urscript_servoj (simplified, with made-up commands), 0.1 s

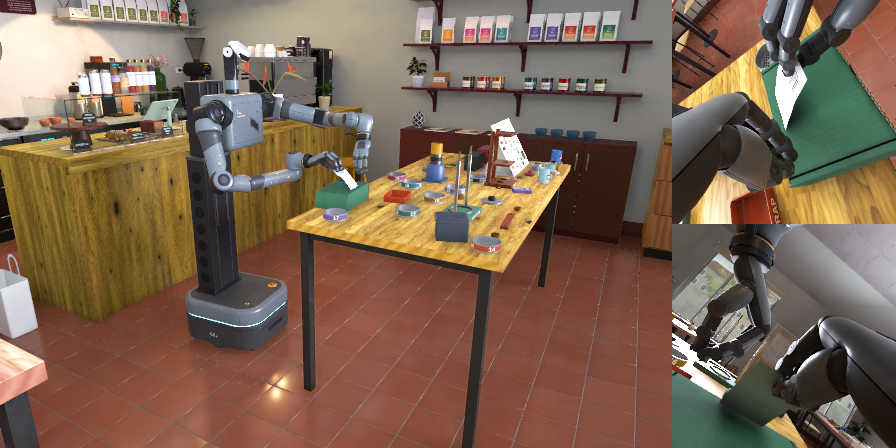R joints 17 19 -50 100 -64 -57 86, 597 -6 151, 82 -2 -57, 57 -1 82, 0, tips 16 42 123, 24 54 125, 6 55 124, -13 49 121. L joints 66 41 -54 79 85 -73 -35, 657 88 129, 3 21 -98, -20 96 20, 0, tips 14 -40 123, 24 -51 124, 6 -51 125, -13 -52 121. Torso joints 633. Base. Camera 1480 -1944 615, -40 86 -32, 91 42 0
right: servoj([0.2967, 0.3365, -0.8791, 1.7459, -1.1231, -0.9913, 1.4926])
right: rq_move(255)
right: set_thumb([0.016, 0.042, 0.123])
right: set_index([0.024, 0.054, 0.125])
right: set_middle([0.006, 0.055, 0.124])
right: set_ring([-0.013, 0.049, 0.121])
left: servoj([1.1464, 0.7084, -0.9449, 1.3788, 1.4820, -1.2740, -0.6039])
left: rq_move(255)
left: set_thumb([0.014, -0.040, 0.123])
left: set_index([0.024, -0.051, 0.124])
left: set_middle([0.006, -0.051, 0.125])
left: set_ring([-0.013, -0.052, 0.121])
set_torso([0.633])
set_base([0.000, 0.000, 0.0000])

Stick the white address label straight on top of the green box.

right: servoj([0.2600, 0.3500, -0.9024, 1.7301, -1.1818, -0.9905, 1.5561])
right: set_thumb([0.019, 0.060, 0.116])
right: set_index([0.023, 0.042, 0.120])
right: set_middle([0.006, 0.049, 0.122])
left: servoj([1.1467, 0.7075, -0.9452, 1.3777, 1.4819, -1.2739, -0.6042])
left: set_thumb([0.014, -0.042, 0.122])
left: set_index([0.024, -0.049, 0.124])
left: set_middle([0.006, -0.050, 0.124])
left: set_ring([-0.013, -0.051, 0.121])
